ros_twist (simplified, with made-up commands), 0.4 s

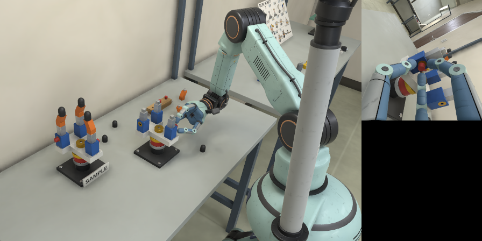R 362 43 933, 5 100 -1, 85 -3 52, 24, tips 0 -20 147, 17 10 146, -17 10 146. Base. Camera -138 848 1609, 43 -70 -57, -81 -58 11

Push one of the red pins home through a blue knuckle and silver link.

twist: {linear: {x: -0.003, y: -0.041, z: -0.038}, angular: {x: -0.29, y: 0.01, z: -0.02}}
gripper: {position: 0.025}
thumb: {thumb_x: 0.000, thumb_y: 0.000, thumb_z: 0.000}
index: {index_x: 0.000, index_y: 0.000, index_z: 0.000}
middle: {middle_x: 0.000, middle_y: 0.000, middle_z: 0.000}
cmd_vel: {linear: {x: 0.000, y: 0.000}, angular: {z: 0.000}}
